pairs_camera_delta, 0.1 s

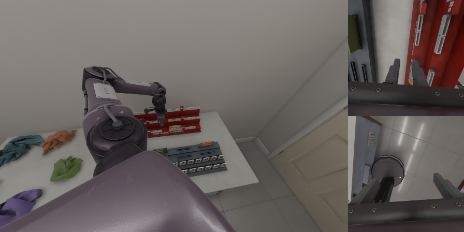R 464 389 176, 0 69 73, 55 61 -58, 110. L -89 52 844, 0 69 73, -14 -72 68, 24. Base. Head 57 46. Camera 840, 0 -69 -73

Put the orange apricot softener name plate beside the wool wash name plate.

R: position x=+0 y=+0 z=+0 rotation rx=+0.1 ry=+0.0 rz=+0.0 | L: position x=+50 y=+16 z=-7 rotation rx=-0.1 ry=+0.1 rz=+0.0 | base forward=+0 left=+0 turn_left=+0.0 | head pan=-0.1 tilt=+0.0
